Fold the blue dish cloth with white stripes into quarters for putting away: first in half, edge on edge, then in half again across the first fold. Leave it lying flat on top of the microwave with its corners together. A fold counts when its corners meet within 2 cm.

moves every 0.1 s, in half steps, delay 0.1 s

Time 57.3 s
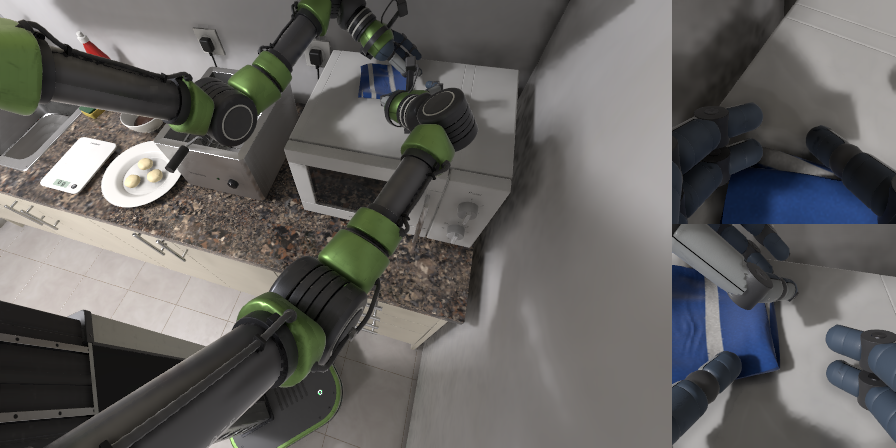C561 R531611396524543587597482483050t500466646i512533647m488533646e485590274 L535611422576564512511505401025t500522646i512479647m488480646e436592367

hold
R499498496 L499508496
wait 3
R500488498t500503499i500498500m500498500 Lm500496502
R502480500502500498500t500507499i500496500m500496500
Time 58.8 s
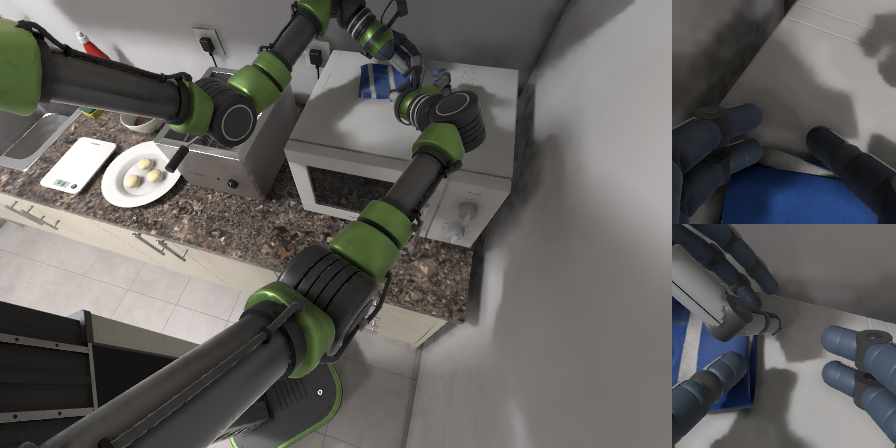C561 R536609401521530593595473487044t500469645i512530646m488530646e489586277 L535611422576564512511505401025t500522646i512479647m488480647e436592367

R499514492 Lm500495502
R498510490
R500504488
R500502486
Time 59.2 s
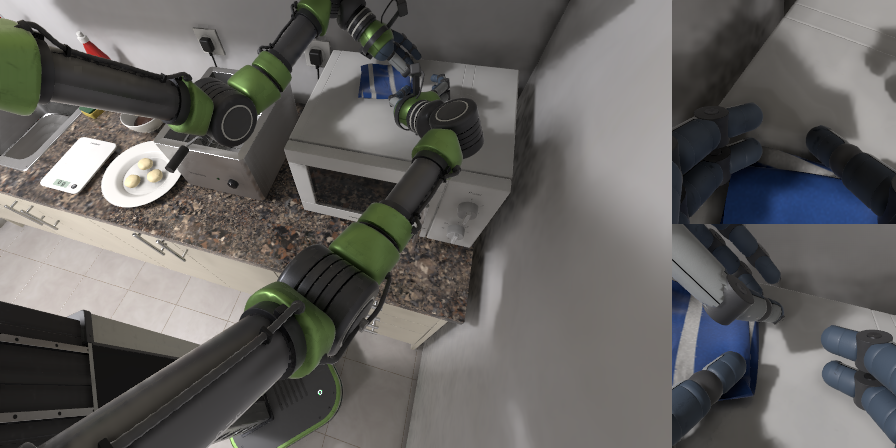C561 R536611400521530593595473487044t500469645i512530646m488530646e489586277 L534611421576564512511505401025t500522646i512479647m488480647e436592367

R500502484
R498502484
R498500486t500500501 Lm500495501
R498500488
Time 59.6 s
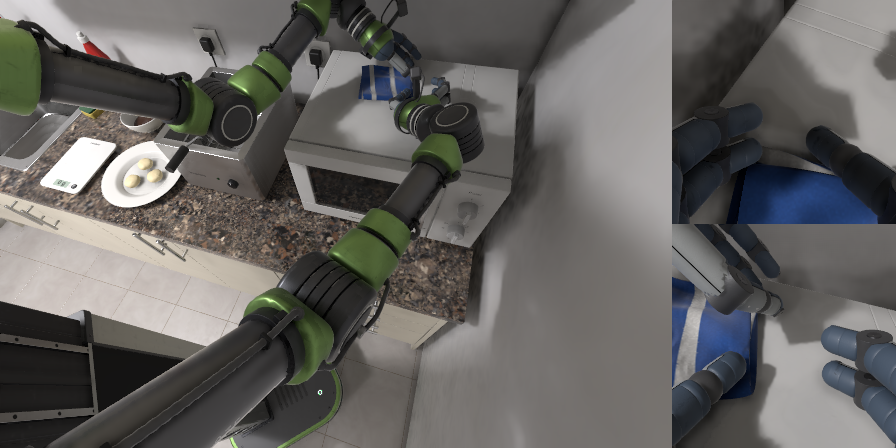C561 R536611398521530593595473487044t500469645i512530646m488530646e488588275 L534611421576564512511505401025t500522646i512479647m488480647e436592367

Rt500499501
Lm500495502
L498508498
hold
hold
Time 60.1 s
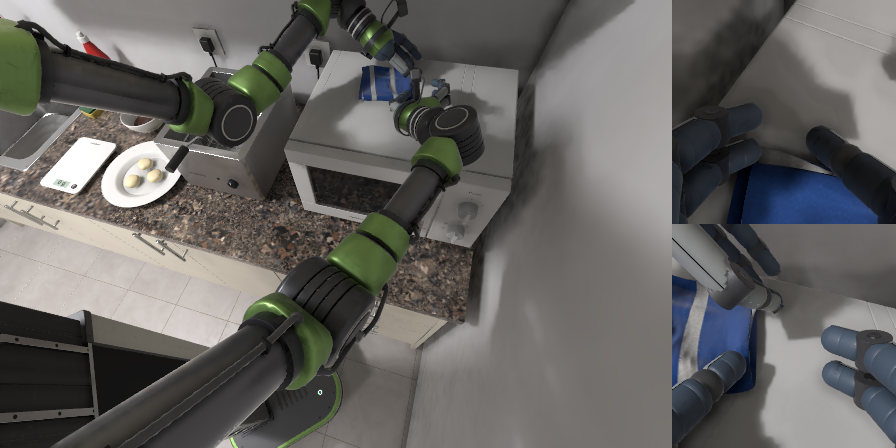C561 R535611397521530593595473487044t500468646i512530646m488530646e488589274 L535611421576564511511505401025t500522646i512479647m488480646e436592367

R499486496 L500504498t500501500i500499500m500493502
R500470490t500497499i500502500m500503500 L500498498t500503500i500497500m500490502
R500456476498502500500 L502490498t500503500
R498448462496502503500t500497499i500504500m500504500 L502480498t500504500i500496500m500489501
R496454448495504507500t500497500i500504500m500503500 L501472496t500504500i500496500m500491500
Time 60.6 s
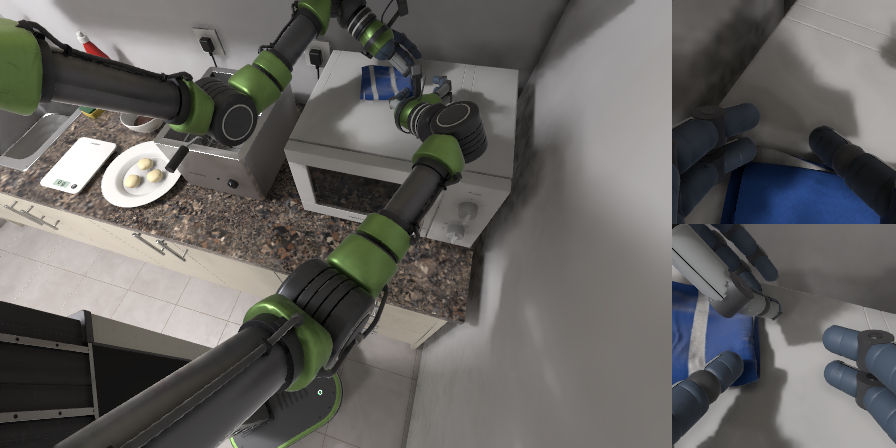C561 R536607396522530593595473486049t500466645i512531646m488532646e487591272 L535611422576564511511504401033t500525646i512477647m488473648e436591368

R495460440495504509500t500496500i500505500m500505500 L499466496t500504500i500496500m500497499
R494468436496506511500i500504500 L495468495t500504500i500496500m500501499
R493474438494506511500t500496500i500504500m500504500 L487470496502500498500t500505500i500495500m500501499
R495476438494506511500t500496500i500504500m500504500 L469474495503498493500t500504500i500495500
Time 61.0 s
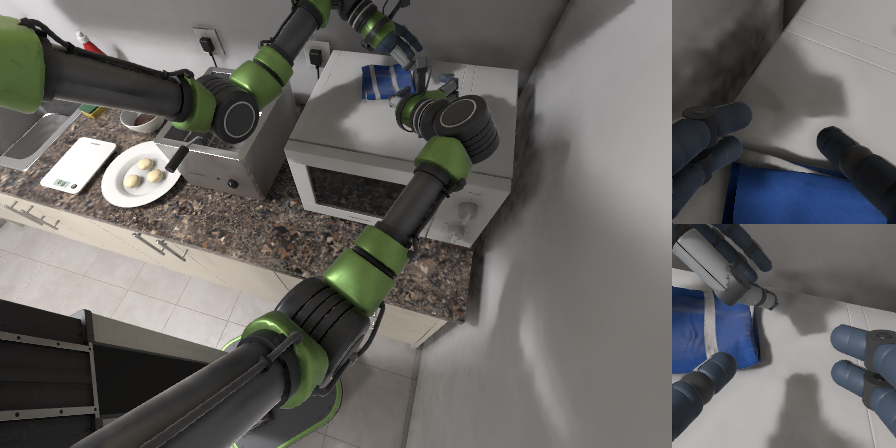C561 R535601386523534591596477485057t500462645i512536646m488537646e485596266 L535606422576564511511504401042t500530646i512472647m488468647e436591368

R495476440493506509500t500496500i500504500m500504500 L447476496505496491500t500504500i500496500m500498500
R495478440494506511500t500496500i500505500m500505500 L432478494506494487500t500504500i500496500m500497500
R493478440494506511500t500497500 L426480495508494487500t500504500i500496500m500497500
R495478438494506511500t500496500i500505500m500505500 L432482494508494487500t500504500i500495500m500496500
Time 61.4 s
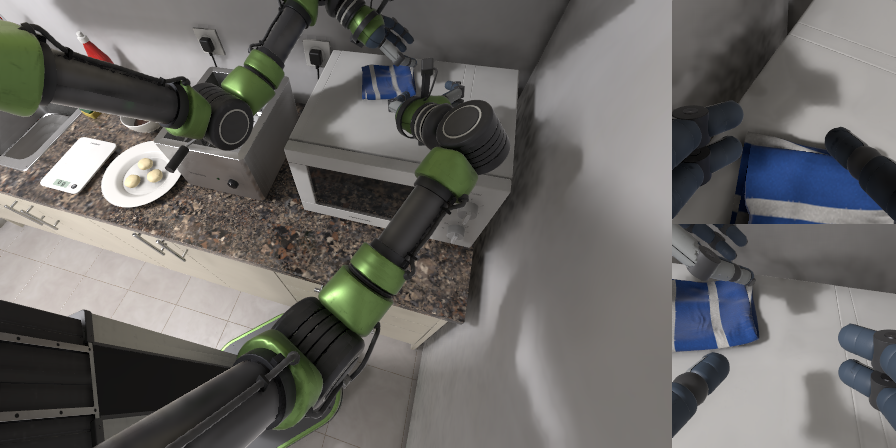C561 R534598378523539589597482482065t500458645i512540646m488541646e483598262 L528603422578561514513506401049t500534646i512468647m488467647e432595366

R496476436493504509500t500496500 L443484495506494489500t500503500m500496500
R496478436493504509500t500495500i500505500m500505500 L455488495505496491500t500505500i500495500m500495500
R497476438494506511500 L461490496505496493500
R497478438494506511500t500495500i500505500m500505500 L465492495505498493500t500505500i500495500m500495500
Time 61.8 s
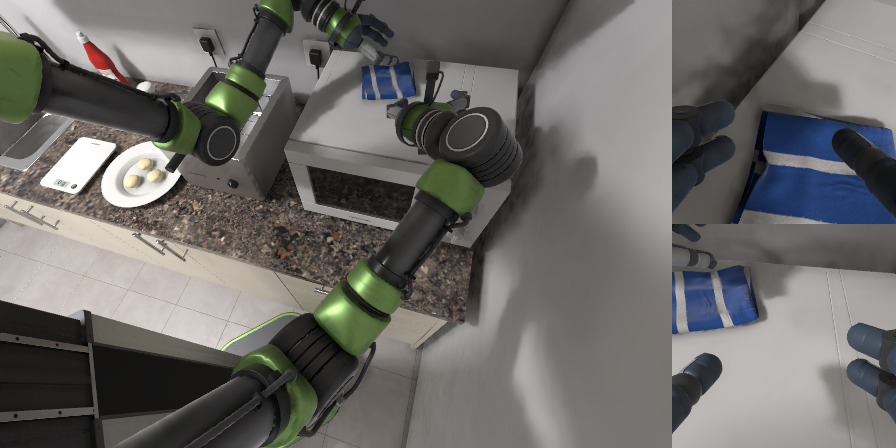C561 R533594368524544587597487480075t500453645i512545646m488545646e482601258 L518600421582555519517508402058t500538646i512463647m488463647e424600362

R495478438494506511500 L467492495503498493500
R494478436493506509500t500495500i500505500m500505500 L469492495503498493500t500505500i500495500m500494500
R494478436492506511500t500497500m500503500 L471492496503498495500m500496500
R496478436492504511500t500495500i500505500m500505500 L471494496503496495500t500505500i500495500m500495500
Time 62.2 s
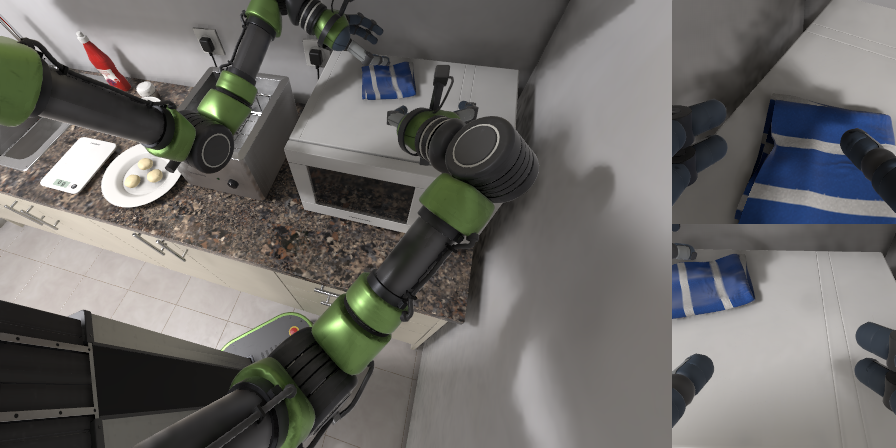C561 R532591357524549584597493477086t500448645i512551646m488551646e481604253 L512599421584551521519510402070t500544646i512457647m488457647e420603359

R496478436494504511500t500497500 L473494496503498495500t500504500i500496500m500496500
R497482440493504509500t500495500i500505500m500505500 L475494496503498495500t500505500i500495500m500495500
R496484446495504507500 L477496495503498495500t500504500i500496500m500496500
R498486460495504507500i500503500 L481496497m500497500
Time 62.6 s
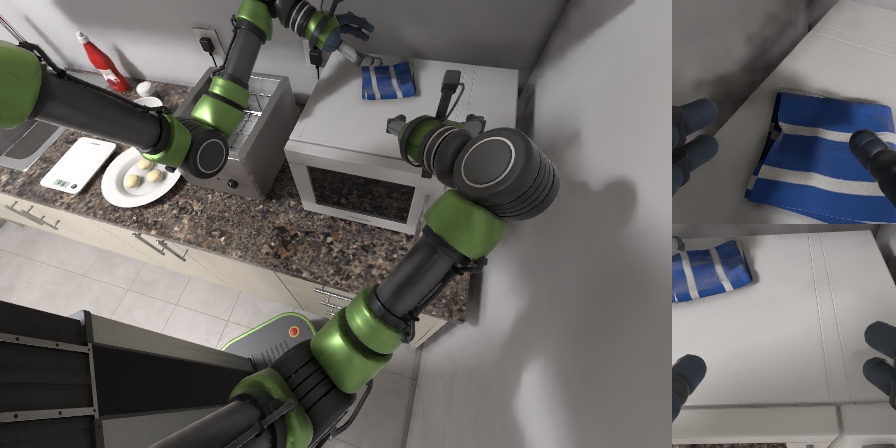C561 R532588348523553581597497475094t500444645i512555647m488555646e481605250 L508598421584549523520511403079t500549646i512453647m488453647e418604357

R498490472 L488496498
R498494484m500501500
hold
hold
